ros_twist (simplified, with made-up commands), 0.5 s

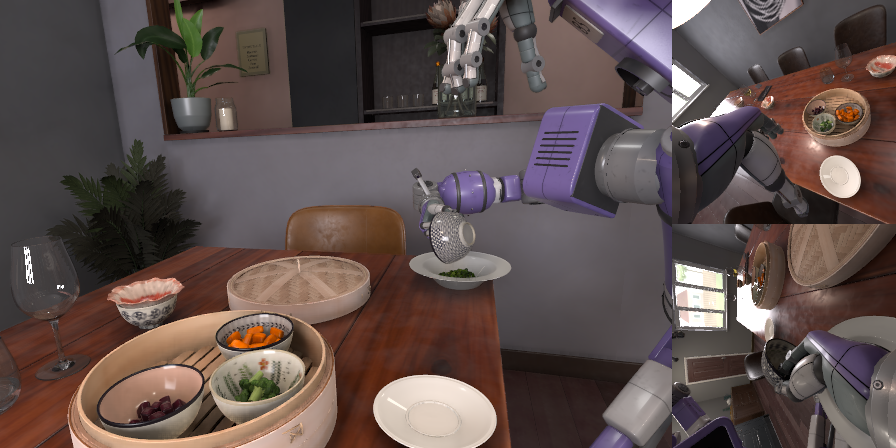R 221 -387 925, -9 98 17, 77 18 -61, 0, tips 15 40 124, 23 53 125, 7 52 124, -10 43 55. L 485 -22 1169, 0 0 -100, -100 0 0, 96, tips 15 12 123, 21 -106 124, 4 -106 125, -13 -107 122. Camera 828 317 1126, -40 -89 -22, -91 42 -5

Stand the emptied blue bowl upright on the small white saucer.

right_twist: {linear: {x: 0.089, y: 0.091, z: 0.002}, angular: {x: -0.44, y: -0.54, z: 0.18}}
right_gripper: {position: 0.000}
right_thumb: {thumb_x: 0.000, thumb_y: 0.002, thumb_z: -0.003}
right_index: {index_x: 0.000, index_y: 0.000, index_z: 0.000}
right_middle: {middle_x: 0.001, middle_y: 0.003, middle_z: 0.004}
right_ring: {ring_x: 0.000, ring_y: 0.000, ring_z: 0.000}
left_twist: {linear: {x: 0.000, y: 0.000, z: 0.000}, angular: {x: 0.00, y: 0.00, z: 0.00}}
left_gripper: {position: 0.096}
left_thumb: {thumb_x: 0.000, thumb_y: 0.000, thumb_z: 0.000}
left_index: {index_x: 0.000, index_y: 0.000, index_z: 0.000}
left_middle: {middle_x: 0.000, middle_y: 0.000, middle_z: 0.000}
left_ring: {ring_x: 0.000, ring_y: 0.000, ring_z: 0.000}
